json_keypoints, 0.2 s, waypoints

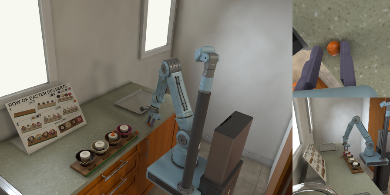R 418 -83 19, 8 34 -94, 97 -24 0, 30. Base. Camera -422 1034 884, 56 -71 -43, -76 -64 7
{"arm": {"points": [407.9, -123.6, 131.4, 393.7, -76.5, 19.1, 442.2, -88.6, 19.0]}, "base": [0.0, 0.0, 0.000]}

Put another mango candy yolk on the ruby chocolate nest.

{"arm": {"points": [407.1, -123.2, 131.3, 397.8, -77.3, 19.0, 436.6, -87.0, 18.9]}, "base": [0.0, 0.1, 0.000]}
